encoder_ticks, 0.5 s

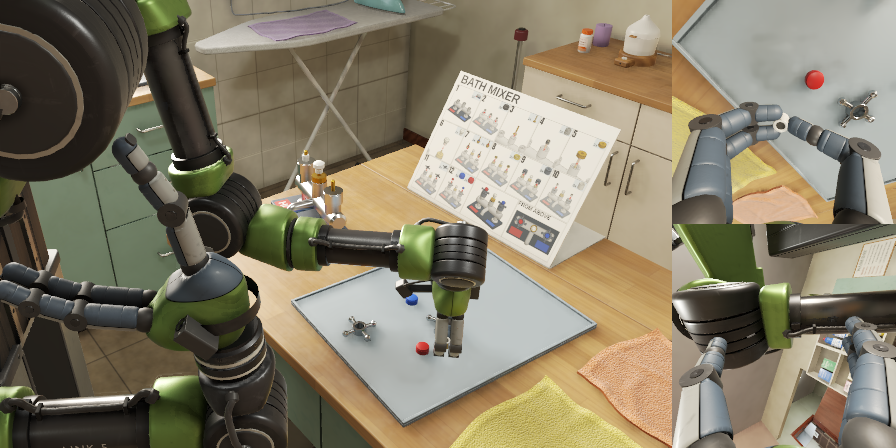R joints 2 -44 135 0 95 0, 77 -221 1404, -72 3 69, -69 2 -72, 126, tips 0 -75 146, 12 74 147, -12 74 147. L joints -20 5 88 -40 -97 -87, 489 149 915, 0 0 -100, 23 97 0, 4, tips 0 11 129, 12 -10 131, -12 -10 131. Torso joints 783. Base. Camera 220 -660 1666, 10 84 -53, 99 -11 0
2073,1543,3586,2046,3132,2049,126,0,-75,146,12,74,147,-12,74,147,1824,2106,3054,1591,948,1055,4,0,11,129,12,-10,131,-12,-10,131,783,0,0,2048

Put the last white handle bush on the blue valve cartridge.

2073,1543,3586,2046,3132,2049,126,0,-75,146,12,74,147,-12,74,147,2012,2005,3265,1613,979,840,0,0,9,128,12,-7,130,-12,-7,129,783,0,0,2048
